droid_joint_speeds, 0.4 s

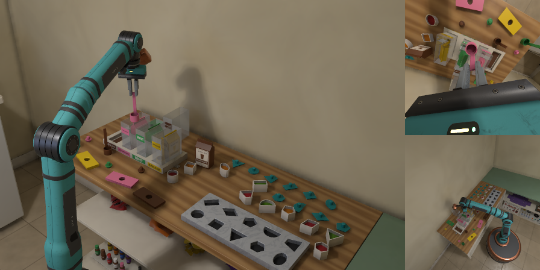R joints -39 2 73 0 105 -16, 518 371 338, 0 0 -100, -82 57 0, 13. Base. Camera -104 -1220 1103, 45 74 -50, 86 -51 2

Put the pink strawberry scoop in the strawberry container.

[-0.14, 0.18, -0.17, 0.00, -0.01, 1.10, 0.92, 0.000, 0.000, 0.000]
